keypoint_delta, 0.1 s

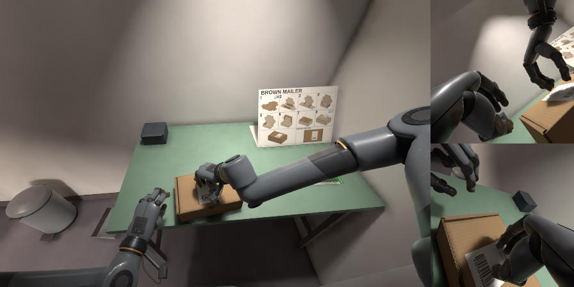R -32 542 321, -2 100 2, -73 -4 68, 26, tips 15 25 123, 25 68 124, 6 68 125, -15 69 121. L -169 519 254, 11 64 76, -10 77 -63, 22, tips 17 -27 123, 25 -67 125, 6 -66 124, -13 -40 67. Base. Head -1 45. Camera 652, 0 70 71, 100 0 0

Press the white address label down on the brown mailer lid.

R503513483503500497496500503t501500500i500500500m500500500r500500500 L433494513513511485519508493i500499500m500501500r500500500 B500500500
